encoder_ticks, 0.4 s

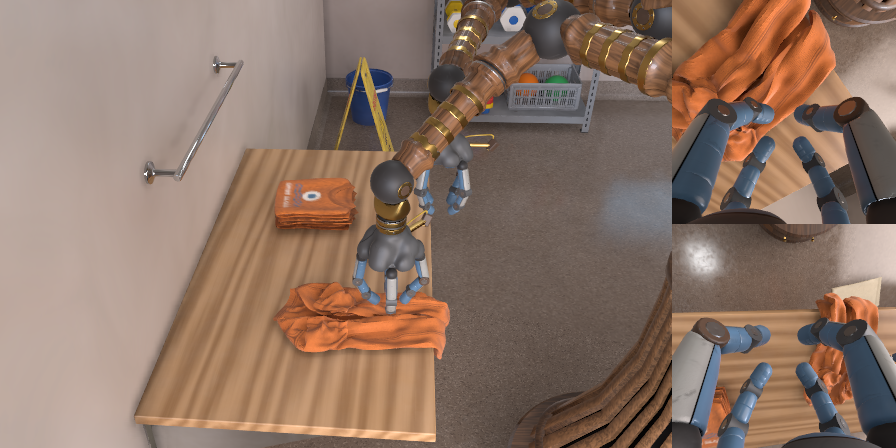R joints 61 86 -111 129 76 -69 26, 503 -213 196, 0 14 -99, 72 68 10, 50, tips 0 -35 179, 35 0 179, 0 35 179, -35 0 179. L joints -62 93 122 101 -86 -58 -37, 621 41 126, 0 0 -100, -100 -3 0, 39, tips 0 30 179, 29 0 179, 0 -29 179, -29 0 179. Torso joints 453. Base. Camera 642 1137 1080, 6 -82 -57, -100 -6 -3
2748,3023,790,3519,2911,1257,2344,50,0,-35,179,35,0,179,0,35,179,-35,0,179,1338,3107,3438,3196,1065,1389,1628,39,0,30,179,29,0,179,0,-29,179,-29,0,179,453,0,0,2048

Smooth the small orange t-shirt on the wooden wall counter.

2747,3022,788,3518,2909,1258,2344,50,0,-35,179,35,0,179,0,35,179,-35,0,179,1372,3108,3425,3171,1044,1381,1803,40,0,30,179,30,0,179,0,-30,179,-29,0,179,455,0,0,2048
